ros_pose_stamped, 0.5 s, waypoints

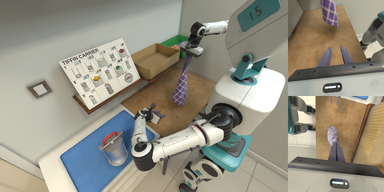R 415 -108 399, 14 0 -99, 99 0 14, 2. L 408 135 117, 0 -79 -62, -100 0 0, 39. Base. Camera 30 641 900, 54 -49 -69, -70 -71 -5
right_pose: {position: {x: 0.4155, y: -0.1077, z: 0.3989}, orientation: {x: 0.705, y: 0.705, z: 0.049, w: 0.051}}
right_gripper: {position: 0.0019}
left_pose: {position: {x: 0.4075, y: 0.1351, z: 0.1170}, orientation: {x: 0.636, y: -0.636, z: 0.307, w: 0.311}}
left_gripper: {position: 0.0387}
base: {forward: 0.0000, left: 0.0000, turn_left: 0.000}

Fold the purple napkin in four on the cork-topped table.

right_pose: {position: {x: 0.4154, y: -0.1078, z: 0.3989}, orientation: {x: 0.705, y: 0.706, z: 0.049, w: 0.051}}
right_gripper: {position: 0.0029}
